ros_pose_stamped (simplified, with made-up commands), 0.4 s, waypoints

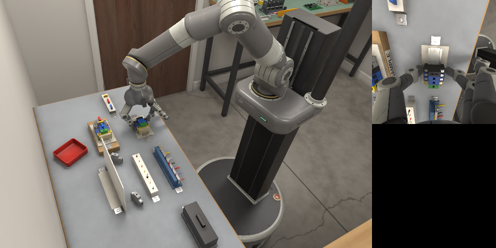R 512 -260 944, -1 0 -100, -98 18 1, 53, tips 0 -38 175, 30 99 175, 0 38 178, -30 108 170. Camera 983 539 1831, -49 -53 -70, -79 61 9
pose: {position: {x: 0.5124, y: -0.2600, z: 0.9443}, orientation: {x: 0.642, y: -0.767, z: -0.003, w: 0.004}}
gripper: {position: 0.0525}
thumb: {thumb_x: 0.0000, thumb_y: -0.0382, thumb_z: 0.1749}
index: {index_x: 0.0303, index_y: 0.0985, index_z: 0.1751}
middle: {middle_x: 0.0000, middle_y: 0.0377, middle_z: 0.1777}
ring: {ring_x: -0.0303, ring_y: 0.1077, ring_z: 0.1705}

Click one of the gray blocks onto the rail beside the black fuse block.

pose: {position: {x: 0.5250, y: -0.2384, z: 0.9919}, orientation: {x: 0.762, y: -0.647, z: -0.008, w: 0.000}}
gripper: {position: 0.0616}
thumb: {thumb_x: 0.0000, thumb_y: -0.0438, thumb_z: 0.1758}
index: {index_x: 0.0303, index_y: 0.1179, index_z: 0.1630}
middle: {middle_x: 0.0000, middle_y: 0.0405, middle_z: 0.1777}
ring: {ring_x: -0.0303, ring_y: 0.1206, ring_z: 0.1603}
